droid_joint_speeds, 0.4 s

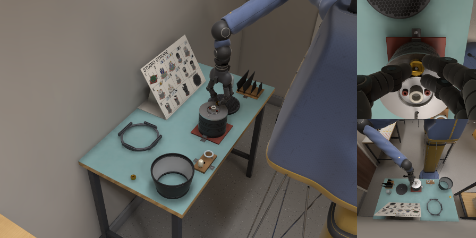R joints 80 62 -110 116 -66 -16 -34, 574 -389 923, 0 0 -100, -100 7 0, 12, tips 0 -18 177, 15 17 178, -15 17 178. Torso joints 915. Base. Camera -36 996 2070, 40 -65 -65, -85 -52 0

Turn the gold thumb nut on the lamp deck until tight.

[0.09, -0.02, -0.12, 0.01, 0.05, 0.00, -1.73, 0.92, 0.000, 0.000, 0.000, 0.000, 0.000, 0.000, 0.000, 0.000, 0.000, -0.001, 0.000, 0.000, 0.000]
